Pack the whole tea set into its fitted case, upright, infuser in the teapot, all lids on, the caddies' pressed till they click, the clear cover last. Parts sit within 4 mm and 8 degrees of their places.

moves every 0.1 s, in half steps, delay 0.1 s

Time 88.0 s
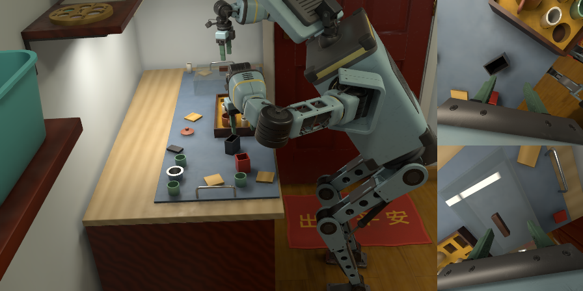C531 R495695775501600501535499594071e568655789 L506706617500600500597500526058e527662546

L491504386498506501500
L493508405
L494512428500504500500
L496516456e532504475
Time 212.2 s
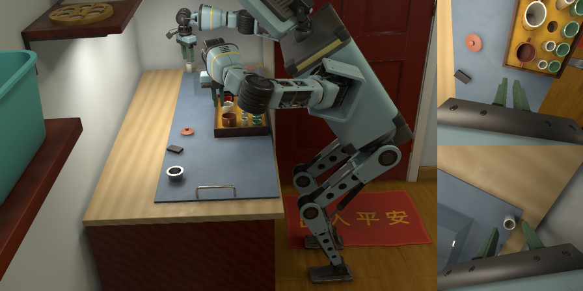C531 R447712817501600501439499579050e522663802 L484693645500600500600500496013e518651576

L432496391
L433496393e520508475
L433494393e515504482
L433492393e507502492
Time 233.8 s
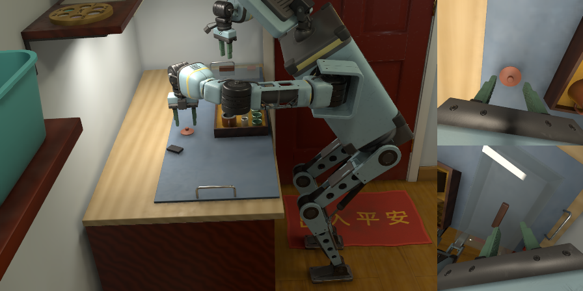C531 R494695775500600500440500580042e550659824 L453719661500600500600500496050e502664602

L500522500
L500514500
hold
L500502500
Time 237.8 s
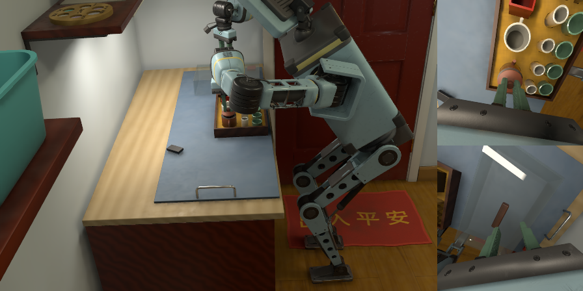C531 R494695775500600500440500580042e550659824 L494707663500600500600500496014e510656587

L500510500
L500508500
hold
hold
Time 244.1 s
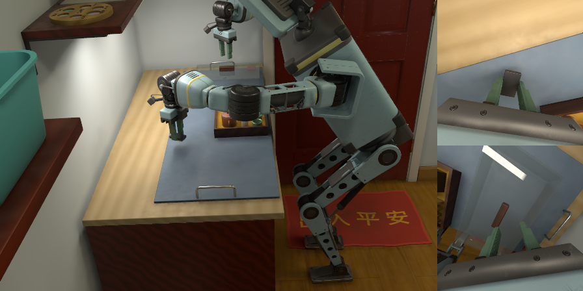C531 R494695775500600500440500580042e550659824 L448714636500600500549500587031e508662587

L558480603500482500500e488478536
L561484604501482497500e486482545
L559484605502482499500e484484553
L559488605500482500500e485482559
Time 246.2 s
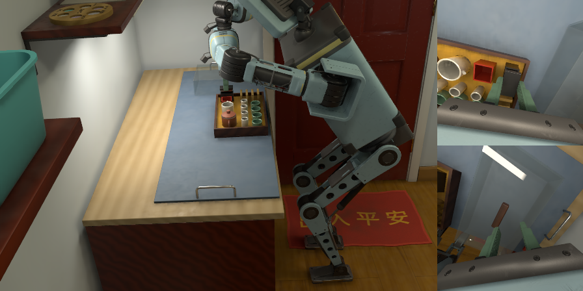C531 R494695775500600500440500580042e550659824 L494707717500600501503499600031e503651639

L503504498487500489500
L504508500486500487500
L501510502492500493500e505502520
L498510501
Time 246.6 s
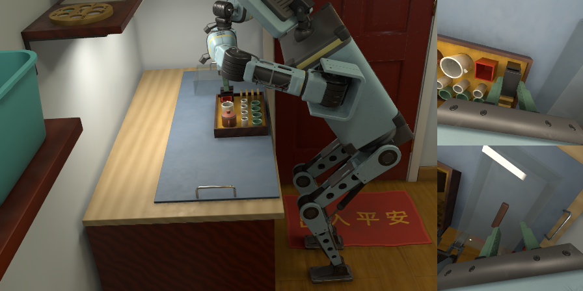C531 R494695775500600500440500580042e550659824 L494708717507600493503507600031e504653643

L497504502
L496500505
L496500505
L497502504504500503500
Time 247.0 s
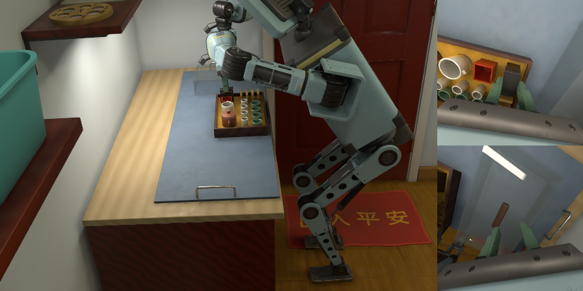C531 R494695774500600500440500580042e550659824 L494709717507599492503508600031e504653645

L497502504507500505500
L498504501509500508500
L500504500510500510500
L500506500508500507500
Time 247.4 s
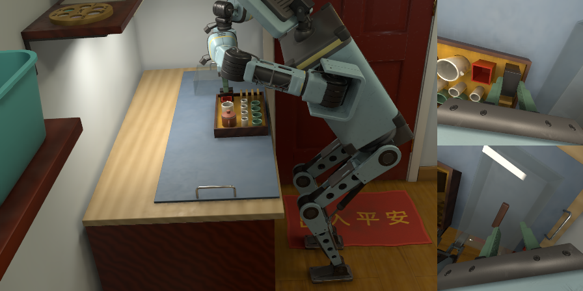C531 R495695774500600500440500580042e550659824 L494710717502600497503503600031e504653643

L502506499
L502508499
L501510497
L501512497
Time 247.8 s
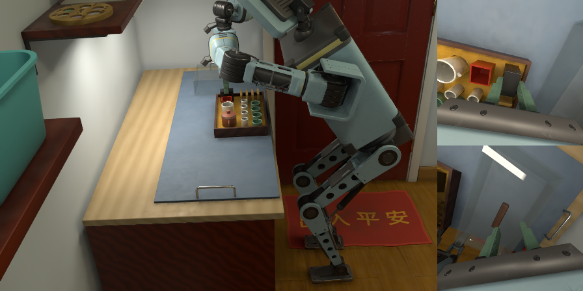C531 R494695775500600500440500580042e550659824 L494711717501600500503500600031e503653640

L501518497
L501522497
L502524499
L502526499
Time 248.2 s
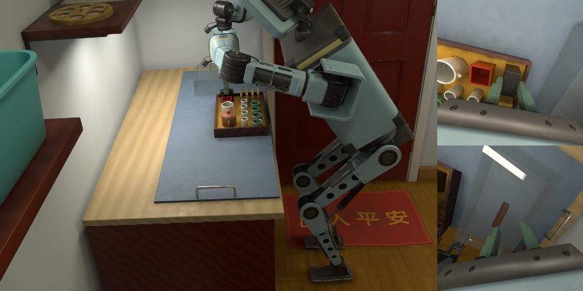C531 R495695774500600500440500580042e550659824 L494711717500600500503500600031e503653640

hold
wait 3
L502512499499500498515
L502502499
L502500499
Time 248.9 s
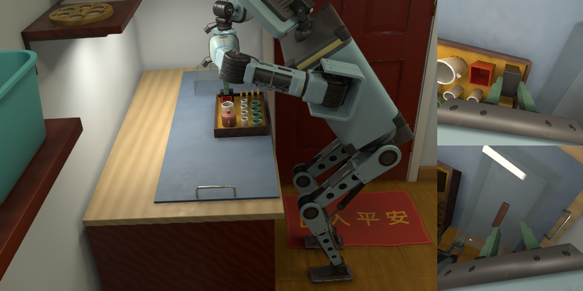C531 R495695774500600500440500580042e550660824 L494712717500600500503500600031e503653640

hold
hold
hold
hold
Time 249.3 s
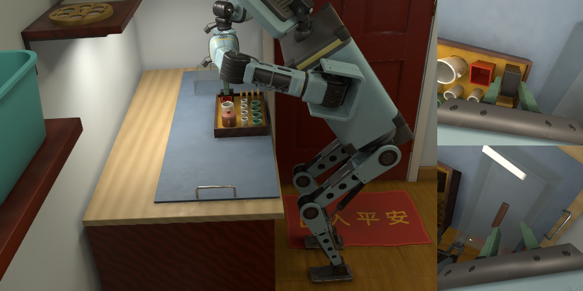C531 R494695775500600500440500580042e550660824 L494712717500600500503500600038e503653640

hold
L500484500
L500464500e507474501
L500440500
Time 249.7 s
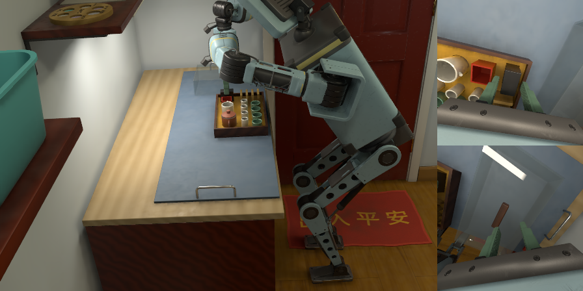C531 R494695775500600500440500580042e550659824 L494709717501600500503500600046e503653640

L500426500
L500434500
L500452500
L500476500
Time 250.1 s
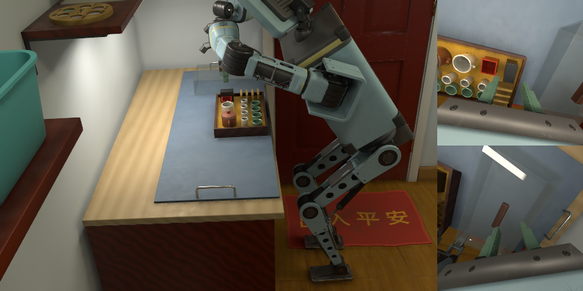C531 R494695775500600500440500580042e550659824 L494696717501600500503500600046e505646640

hold
L500500500
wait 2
B500504500
B499510500
B499517500
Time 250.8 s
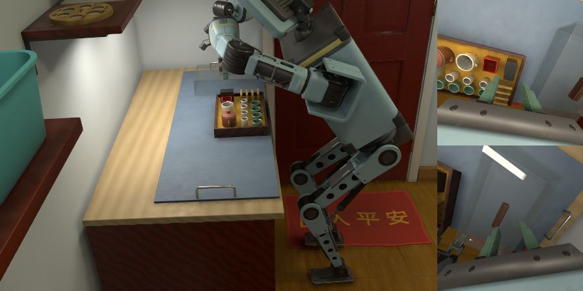C531 R494695774500600500440500580042e550659823 L494694717501600500503500600046e506645640

B499524501
B498529501
B498532501
B498533501
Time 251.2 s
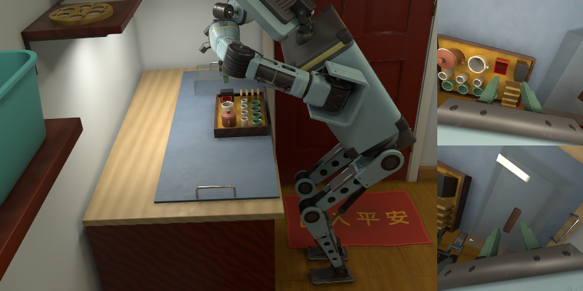C531 R494695765500600500440500580042e550659814 L494694707501600500502500600046e506645630

B498533501
B498532501
B498529501
B499524500
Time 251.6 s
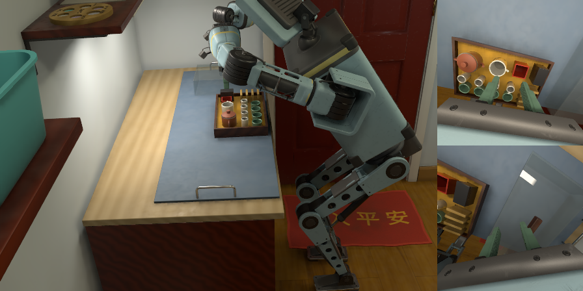C531 R495695750500600500439500579042e550659799 L494694692501600500502500600046e507645616

B499518500
B499511500
hold
hold
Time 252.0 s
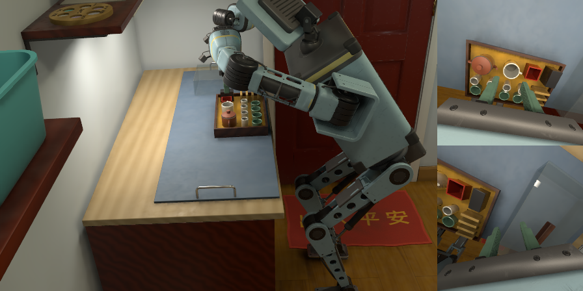C531 R495695741500600500439500579042e550659791 L495694683501600500502500600046e507645607

hold
hold
hold
hold
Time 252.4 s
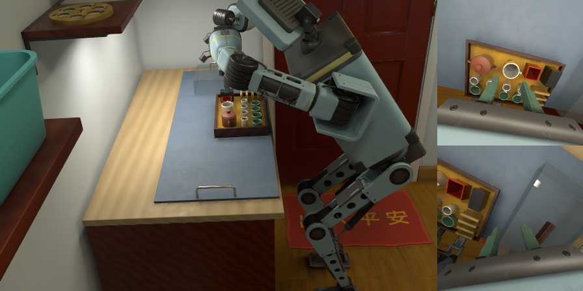C531 R495695742500600500439500579042e551659791 L495694684501600500502500600046e507645607

hold
R501498502500500500522 L499500498
R504492511500496500500 L499498482
R512486525500490500500 L498498464
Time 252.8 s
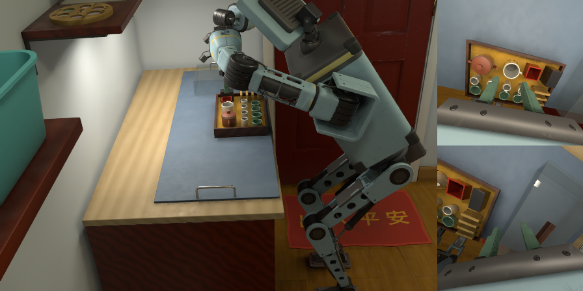C531 R495695742500600500439500579050e551659791 L495694684501600500502500600046e507645607

R522492552500484500500 L498496439
R532502574500476500500 L496496415
R539514590500470500500 L495494393e499496393
R542520596500468500500 L494494379e507498381
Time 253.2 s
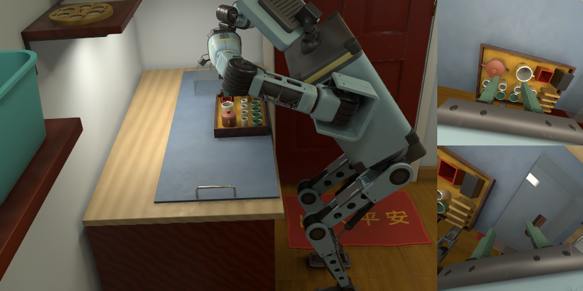C531 R499693752500600500430500572064e559662795 L494693671500600500502500600046e505645594

R543522597502468499500 L495494372e515502379
R542524598502468499500 L494494370e523508382
R542524598500468500500 L494494370500502500500e534508382
R542524598500466500500 L493494373
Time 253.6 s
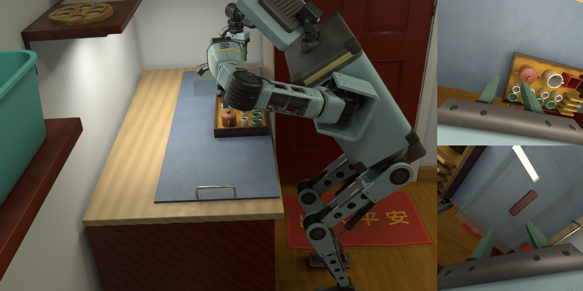C531 R508697770500600500417500556064e576668800 L493692648500600500502500600046e508645568

R543522597502466499500 L495494372
R542524598502468499500 L493496373
R541530596500468500500 L492500385
R538538589501468502500 L493506403e549518431
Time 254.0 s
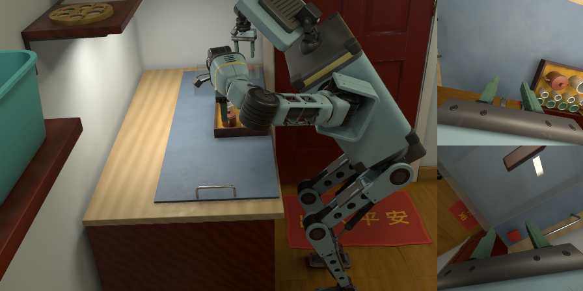C531 R517703792501600500406501534064e590673800 L491691620500600501503499600046e519649545

R529548571503476501500e536516496 L496512431e537514452
R520554548502484499500e526514497 L498518455e525514467
R509544525e517508497 L497514479
R503528510500496500500
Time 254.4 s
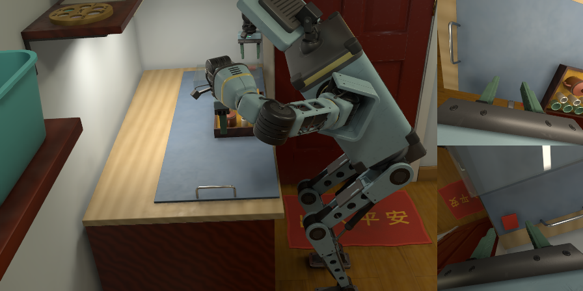C531 R525713810501600500401501513064e598676800 L490693600500600500503500600046e527653533

R499512503
R500504500
R499500498 L500500500
hold
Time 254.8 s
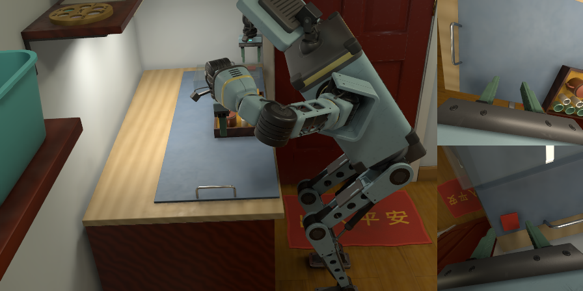C531 R525717811501600500401501512064e600676800 L490693600500600500503500600046e527653533

hold
hold
R500514500500502500500
R501528502
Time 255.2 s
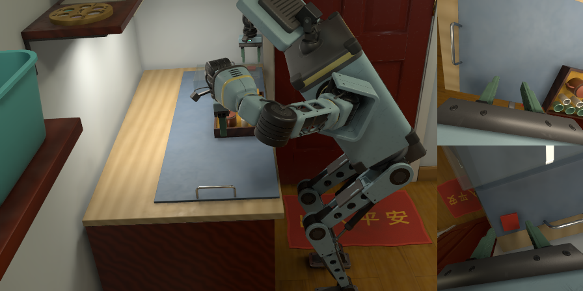C531 R525717811501600500401501512064e599676800 L490693600500600500503500600046e527653533

R501536502
R498536501
R498528501
R500520500
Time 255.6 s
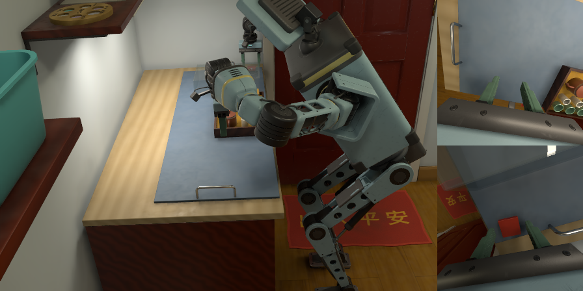C531 R525724811501600500401501512064e600676799 L490693600500600500503500600046e527653533

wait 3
R500500500
hold
hold
R500500500501500502460
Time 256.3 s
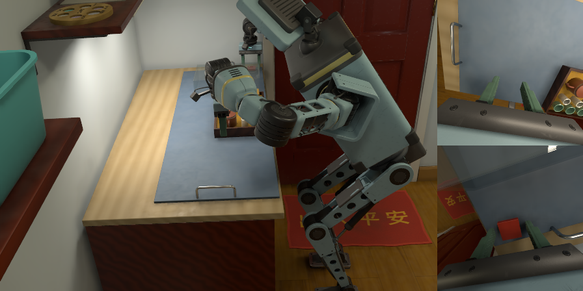C531 R525726811501600500401501512064e601676799 L490693600500600500503500600046e527653533

R500500500501500502460
R500500500500500500460
R500500500500500500460
R500500500500500500490
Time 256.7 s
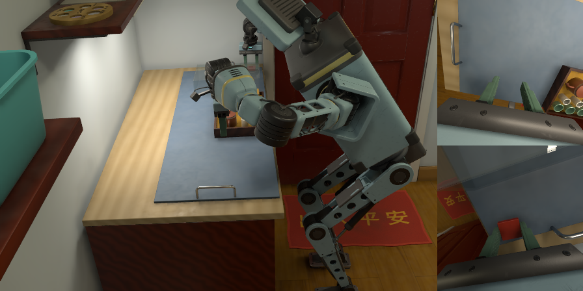C531 R525726811500600501401500512041e601676799 L490693600500600500503500600046e527653533

R500500500500500500490
R500500500500500500490
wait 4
R500486500
R500470500
R502446499
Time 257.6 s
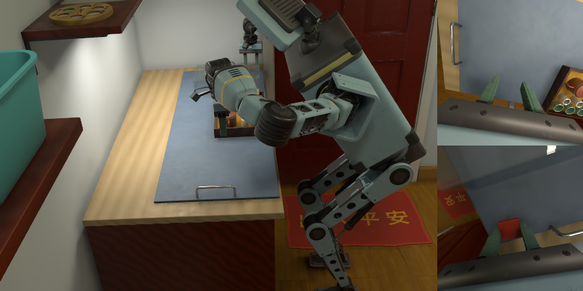C531 R525724811500600501401500512041e601676799 L490693600500600500503500600046e527653533

R499426494e484500500
R491410473e472498504
R484404447
R476426417499498498500
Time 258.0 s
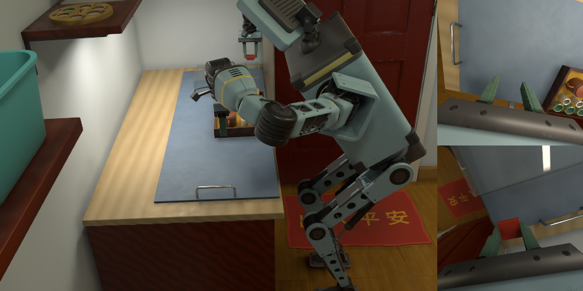C531 R524708807500600501401500513041e598676800 L490693600500600500503500600046e527653533

R470454393499496498500
R465474382
R464484378500496500500
R464488378
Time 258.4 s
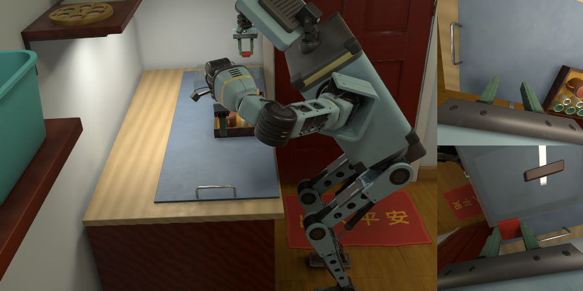C531 R517698784500600501401500511041e588672801 L490693600500600500503500600046e527653533

R465488377497496499500
R465488377e418468484
R464488378498498501500
R464486378500496500500
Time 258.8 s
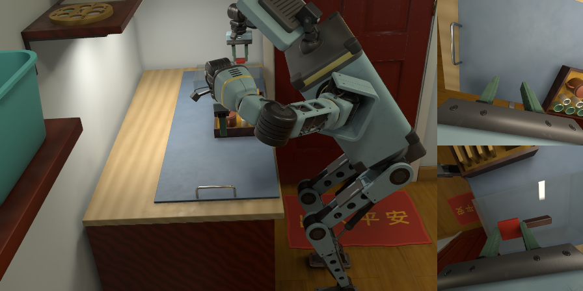C531 R509695758501600501400501508041e572666799 L490693600500600500503500600046e527653533

R463488376
R464488378498498501500e402464452
R464486378498496501500e407460445
R464486380e407460433
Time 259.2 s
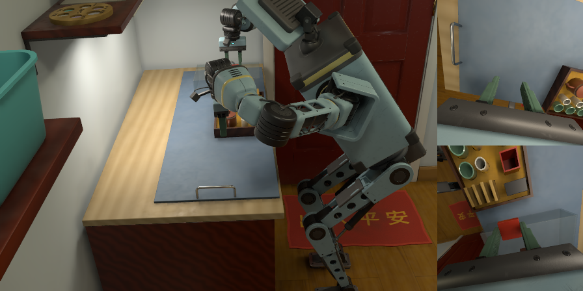C531 R502692731501600501400501506041e550659790 L490694600500600500503500600046e527653533

R464494380498498501500e410470427
R467522388498498501500e421486430
R470550407498496501500
R480566440
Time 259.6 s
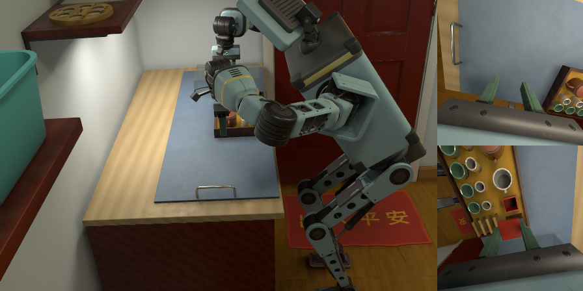C531 R495693709500600500400500504041e531652775 L490693600500600500503500600046e527653533

R491566473
R498550492
R499530498
R498512501
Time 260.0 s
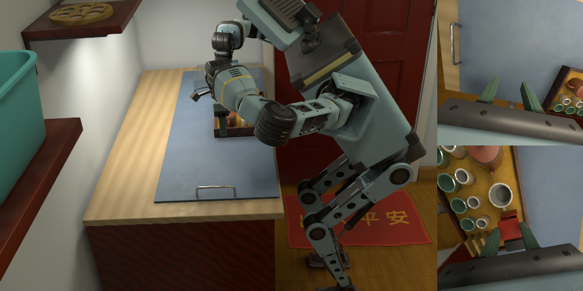C531 R492706700500600500400500503041e525657770 L490693600500600500503500600046e527653533

hold
hold
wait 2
R500502500498500497500
R503506501493500492500
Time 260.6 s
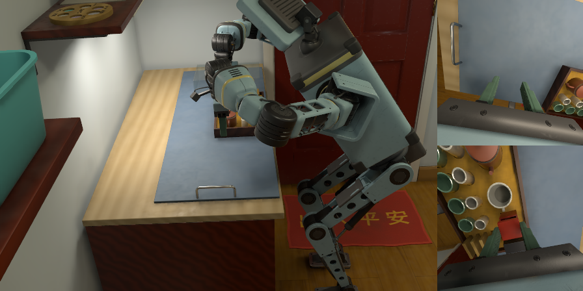C531 R492707701500600500400500503041e525658770 L490693600500600500503500600046e527653533

R503510501490500490500
R501510502490500490500
R500512500
R500510500
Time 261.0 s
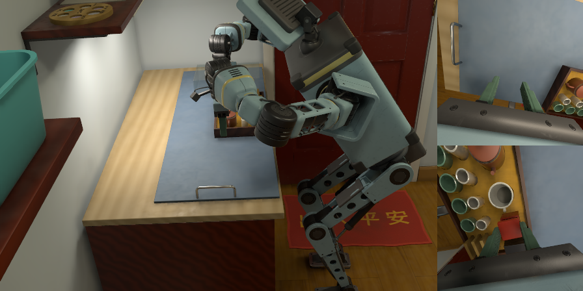C531 R493709701507600494400507503041e525661772 L490693600500600500503500600046e527653533

R498506501
R496502505
R494500506
R496500505
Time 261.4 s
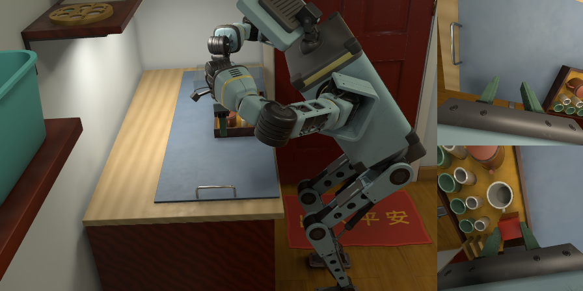C531 R492710701507599493400508503041e525662772 L490693600500600500503500600046e527653533

R497502504505502504500
R498504501508502509500
R500506500510500510500
R500506500509500508500
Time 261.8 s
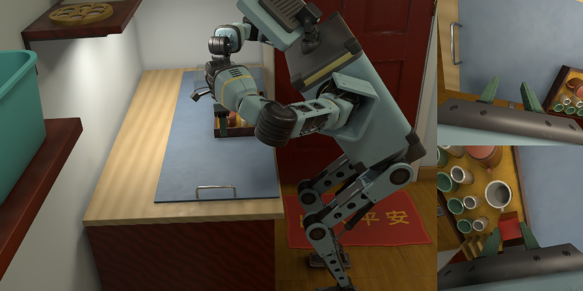C531 R492710701505600495400505503041e525661772 L490693600500600500503500600046e527653533

R500506500
R502506499
R502510499
R502512499e499500498
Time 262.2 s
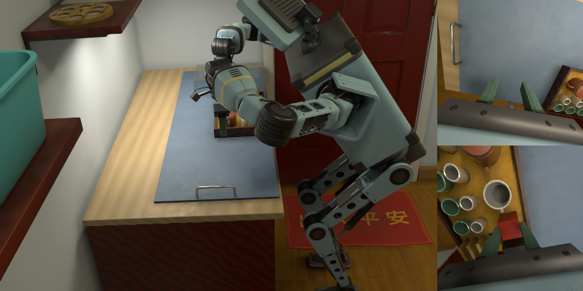C531 R492712701501600499400501503041e525661771 L490693600500600500503500600046e527653533

R502516499502500499500e498498497
R500522500
R500526500
R501528502
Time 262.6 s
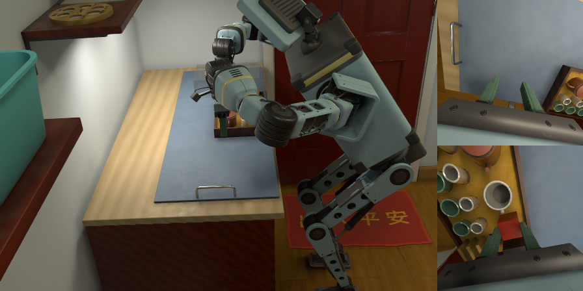C531 R492712701500600500400500503041e525660771 L490694600500600500503500600046e527654533

hold
hold
hold
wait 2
R501512502501500497510
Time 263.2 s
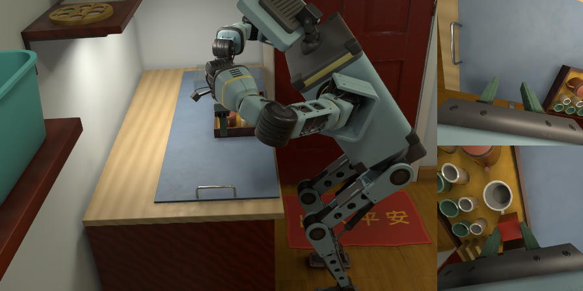C531 R492713701500600500400500503041e525660771 L490693600500600500503500600046e527654533

R501502502501500497509
hold
R500498500
hold
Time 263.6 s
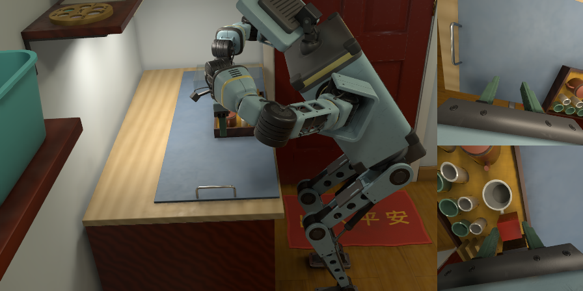C531 R492713701501600500400501503050e524661771 L490693600500600500503500600046e527654533

hold
hold
hold
R501484502
R501468506500504500500
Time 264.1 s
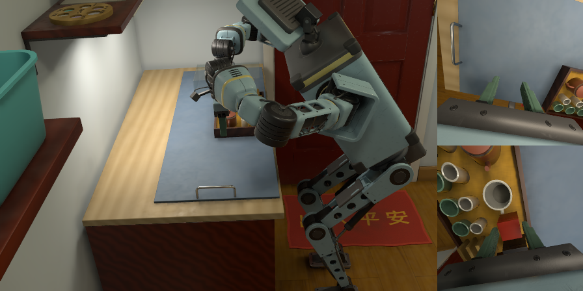C531 R492713701501600500400501503050e524660771 L490693600500600500503500600046e527653533

R501452527501518502500
R501446550501534502500
R503456574500550500500
R504472589500562500500e559492552
